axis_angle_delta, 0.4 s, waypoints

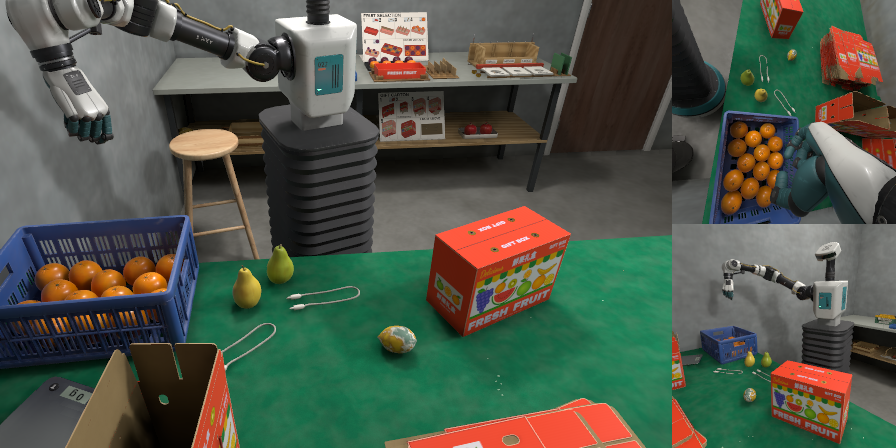R 326 -625 428, -31 -29 -91, 69 59 -42, 10, tips 17 29 105, 18 63 106, 6 43 73, -10 41 65, -21 39 58. Base. Camera 1300 -520 781, -77 34 -55, 40 92 0

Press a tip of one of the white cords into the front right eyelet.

position: -0.1 0.1 0.1; gripper: 1.3; thumb: 0.0 -0.2 0.2; index: 0.0 0.4 0.1; middle: 0.0 0.0 0.2; ring: 0.0 0.0 0.1; little: 0.0 0.0 0.1
base: 0.0 0.0 0.2
